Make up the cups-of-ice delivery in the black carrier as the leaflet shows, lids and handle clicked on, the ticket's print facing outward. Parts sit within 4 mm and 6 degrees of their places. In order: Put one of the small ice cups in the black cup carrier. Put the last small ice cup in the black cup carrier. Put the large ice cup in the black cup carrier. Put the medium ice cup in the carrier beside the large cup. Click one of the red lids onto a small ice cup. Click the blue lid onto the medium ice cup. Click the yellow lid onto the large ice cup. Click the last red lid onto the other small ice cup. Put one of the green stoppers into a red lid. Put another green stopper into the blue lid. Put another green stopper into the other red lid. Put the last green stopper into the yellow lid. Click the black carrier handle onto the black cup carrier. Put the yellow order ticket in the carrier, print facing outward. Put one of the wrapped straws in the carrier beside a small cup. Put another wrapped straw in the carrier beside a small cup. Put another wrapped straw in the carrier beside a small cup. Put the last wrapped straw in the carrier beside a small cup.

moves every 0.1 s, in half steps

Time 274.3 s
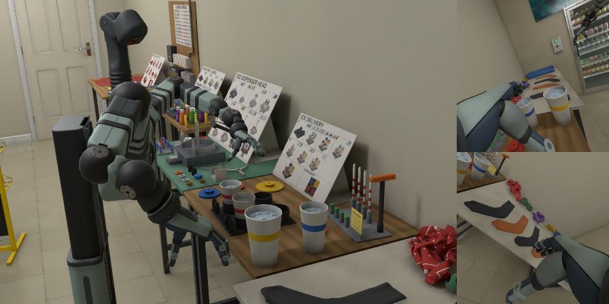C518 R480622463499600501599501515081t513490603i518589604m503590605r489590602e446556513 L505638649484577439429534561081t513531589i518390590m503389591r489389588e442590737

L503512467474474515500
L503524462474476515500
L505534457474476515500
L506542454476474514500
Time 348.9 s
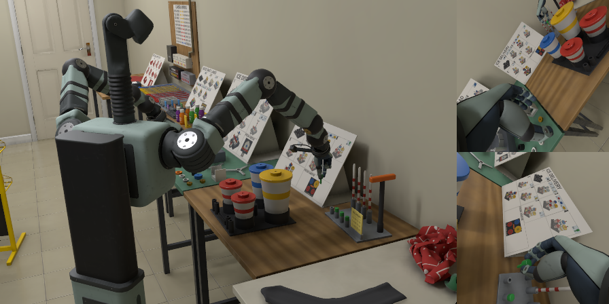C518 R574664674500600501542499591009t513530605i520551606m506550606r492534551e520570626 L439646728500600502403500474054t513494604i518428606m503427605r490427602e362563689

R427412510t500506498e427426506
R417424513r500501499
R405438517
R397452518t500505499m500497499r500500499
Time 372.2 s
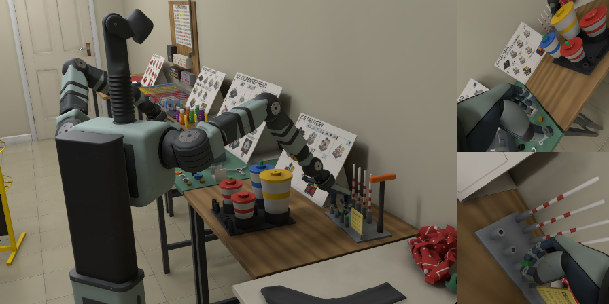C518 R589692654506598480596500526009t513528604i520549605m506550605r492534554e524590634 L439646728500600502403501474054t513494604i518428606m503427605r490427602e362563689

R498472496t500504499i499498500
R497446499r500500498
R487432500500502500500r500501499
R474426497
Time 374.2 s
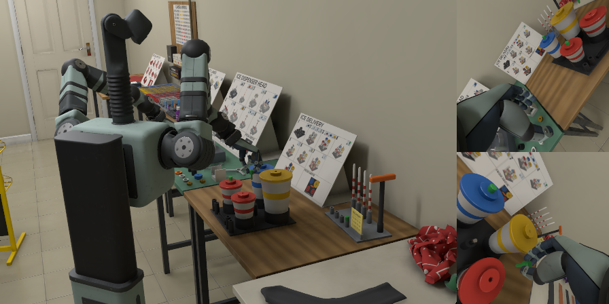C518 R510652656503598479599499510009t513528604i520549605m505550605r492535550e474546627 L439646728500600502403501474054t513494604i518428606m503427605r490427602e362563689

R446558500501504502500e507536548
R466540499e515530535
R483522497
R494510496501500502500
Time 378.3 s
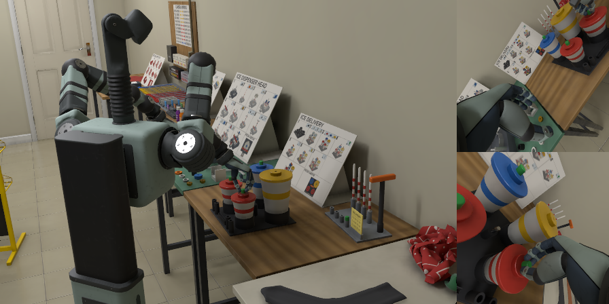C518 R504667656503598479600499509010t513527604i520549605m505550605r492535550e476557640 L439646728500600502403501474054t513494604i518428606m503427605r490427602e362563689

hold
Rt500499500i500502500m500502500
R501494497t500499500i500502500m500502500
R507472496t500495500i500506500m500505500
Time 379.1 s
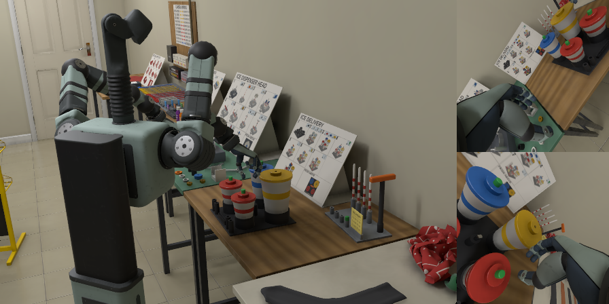C518 R512652655503598479599499511027t513520604i520559605m505559605r492534553e479547628 L439646728500600502403501474054t513494604i518428606m503427605r490427602e362563689

R582432485500494500500
R592464487500496500500
R600500485500496500500
R600530485499494498500
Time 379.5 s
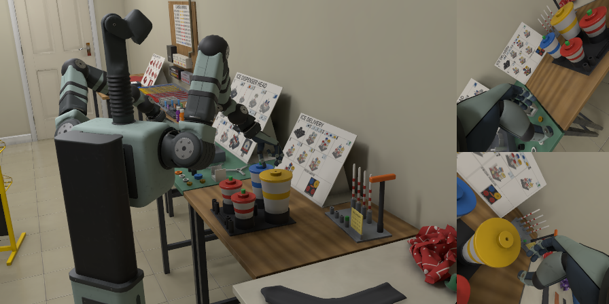C518 R530644652503598479599500514028t513519604i520560605m505560605r492534555e489543618 L439646728500600502403501474054t513494604i518428606m503427605r490427602e362563689

R596546485499494498500
R591554485500494500500
R591556485
R591556485502496499500e574550509
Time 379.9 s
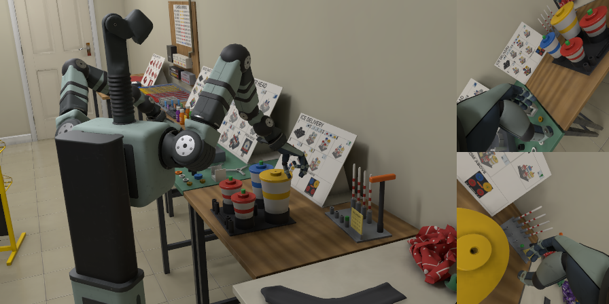C518 R551655650503598479598501518028t513519604i520560605m505560605r492534555e504551621 L439646728500600502403501474054t513494604i518428606m503427605r490427602e362563689

R591556485502496499500e572554504
R588556484500496500500e564556503
R588558484500494500500
R588560487
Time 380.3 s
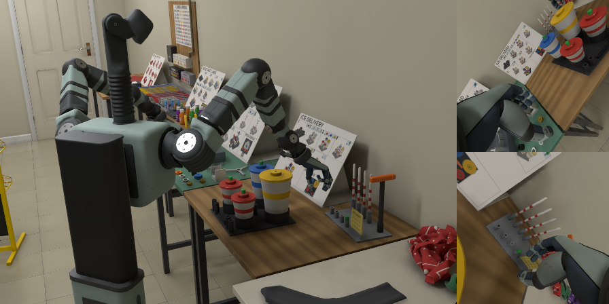C518 R568666647504598479598501521028t513519604i520560605m505560605r492534555e518563621 L439646728500600502403501474054t513494604i518428606m503427605r490427602e362563689

R583562487502496499500
R577560488502496499500
R568556488502496499500
R550542493502496499500
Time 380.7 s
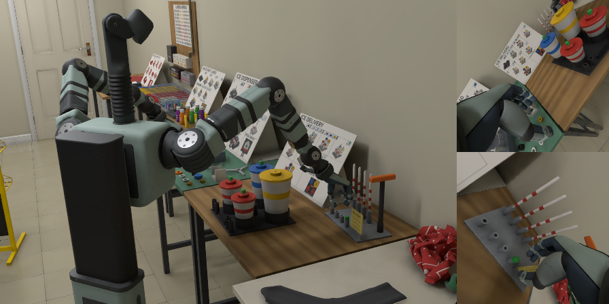C518 R587681645504598480597501525028t513519604i520560605m505560605r492534555e528577622 L439646728500600502403501474054t513494604i518428606m503427605r490427602e362563689

R531524495
R514510497
R504504498
hold
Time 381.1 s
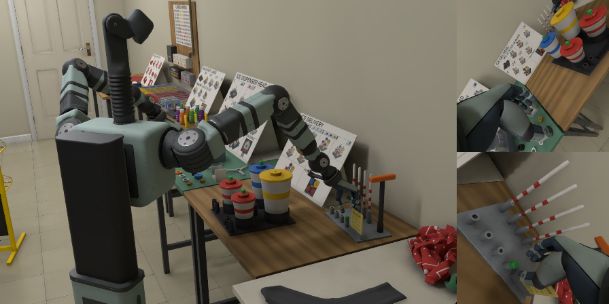C518 R592685644505598480597500526028t513519604i520560605m505560605r492534555e530582622 L439646728500600502403501474054t513494604i518428606m503427605r490427602e362563689

hold
R497498499
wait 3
R496496500
hold
hold
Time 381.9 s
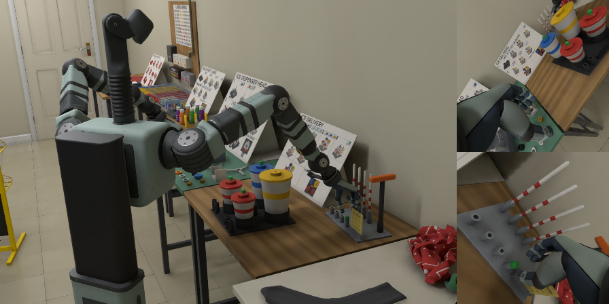C518 R592685644505598480597500526028t513519604i520560605m505560605r492534555e530582622 L439646728500600502403501474054t513494604i518428606m503427605r490427602e362563689

hold
R495510503499500498500t500503500i500497500m500497500
R491522505i500499500m500498500
R493528504t500506499i500498500m500497499r500500498
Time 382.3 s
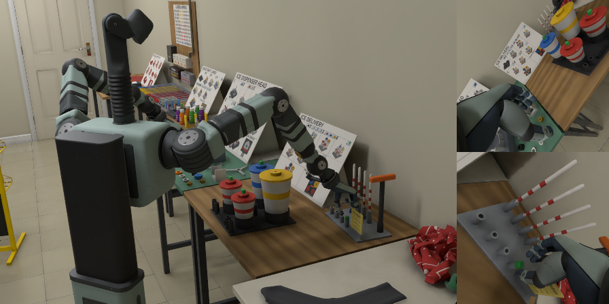C518 R591688645506598480597500526024t513522604i520558605m505558605r492534555e530584624 L439646728500600502403501474054t513494604i518428606m503427605r490427602e362563689

R497526499t500501500i500498500m500499500r500500501
R499518498500498500500t500503500m500498500r499500500
R499508498t500498500i500499500m500500501r500500501
R497500499500500500500t500499500
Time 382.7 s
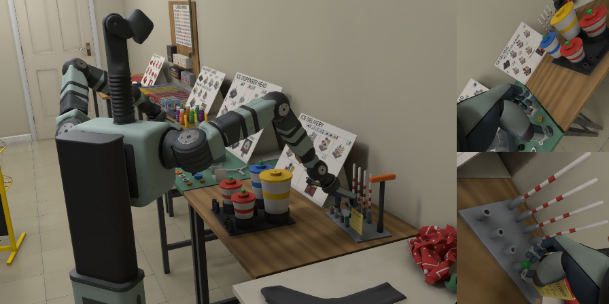C518 R591692645506598480596500527021t513523604i520556605m505556605r491534555e530587625 L439646728500600502403501474054t513494604i518428606m503427605r490427602e362563689

R497498499
hold
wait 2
R499500498t500502500i500497500m500496499
R499502498t500504500i500496500m500494499
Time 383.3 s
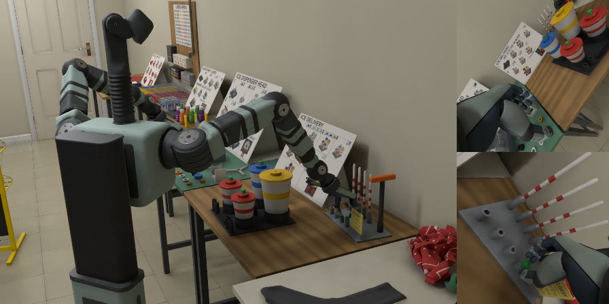C518 R591692645506598480596500526021t513523604i520556605m505556606r492534555e530587625 L439646728500600502403501474054t513494604i518428606m503427605r490427602e362563689

Ri500496500
Rt500503500i500495500m500495500
Rt500503500i500495500m500496500
Rt500503500i500495500m500496500
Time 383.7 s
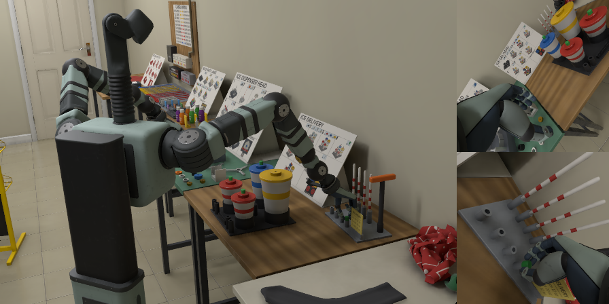C518 R591692645506598480596500526011t513526604i520550605m505550605r492534555e530588625 L439646728500600502403501474054t513494604i518428606m503427605r490427602e362563689

Rt500499500i500495500m500501500
Rt499500500i500498500m500499500
Rt500505499i499498499m500497499
Ri499499499m500497499r500500498
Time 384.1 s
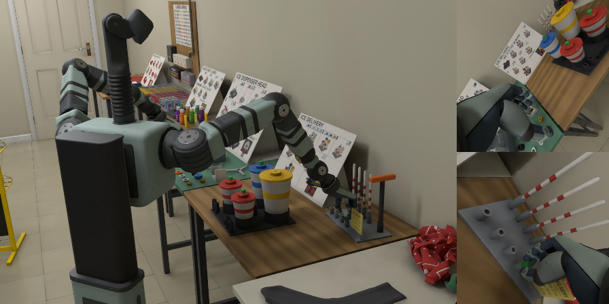C518 R591692645506598480596500526010t512526604i520548606m505549605r492534555e530588625 L439646728500600502403501474054t513494604i518428606m503427605r490427602e362563689

Rt501506499m500497499
Ri500498499r500500498
R497494499r500500498
R497472499
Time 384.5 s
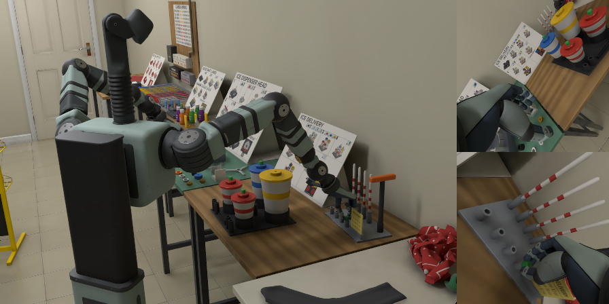C518 R591692645506598480596500526009t513527605i520548605m505549605r492534553e530587625 L439646728500600502403501474054t513494604i518428606m503427605r490427602e362563689

R497448499
R491434500
R483426502
R471414508
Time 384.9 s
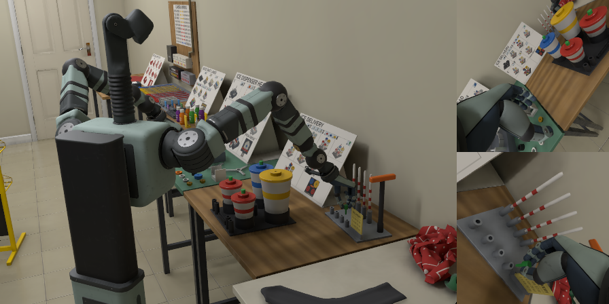C518 R590680646506598480596500526009t513527605i520548605m505549606r492534552e528577622 L439646728500600502403501474054t513494604i518428606m503427605r490427602e362563689

R457404513r500501499
R444404517
R434412520t501506498r500501499
R422426524m500496498r500500499
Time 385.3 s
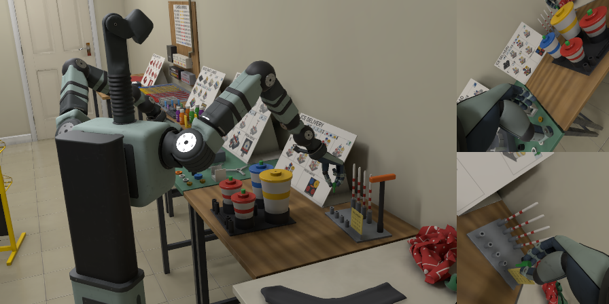C518 R579660650506598480596500526009t513527605i520548605m505549606r492535551e518561619 L439646728500600502403501474054t513494604i518428606m503427605r490427602e362563689

R413438528500500500500
R406450532i499497499r500500499
R400458533
R398464534
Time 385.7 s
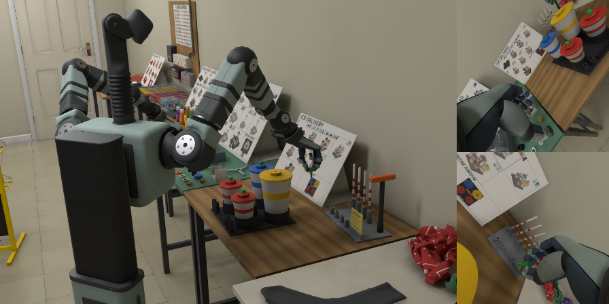C518 R560649656506598480596499526009t513527604i520548605m506549605r492535550e505551620 L439646728500600502403501474054t513494604i518428606m503427605r490427602e362563689

R400464533
R404468531
R411474527
R432492521
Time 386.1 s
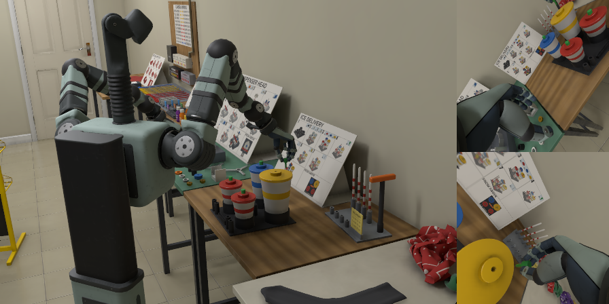C518 R540643663506598480597499526009t513527604i520548605m506549605r492535550e491546622 L439646728500600502403501474054t513494604i518428606m503427605r490427602e362563689

R455508514
R479514506501500502500
R492510502
hold
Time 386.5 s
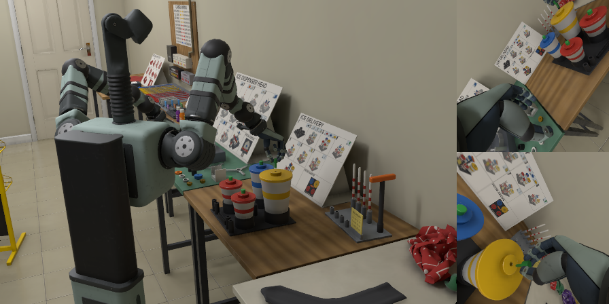C518 R533644666506598480597500526009t513527604i520548605m506549605r492535550e488546624 L439646728500600502403501474054t513494604i518428606m503427605r490427602e362563689

hold
hold
R499498498
Rt499506498m499497499
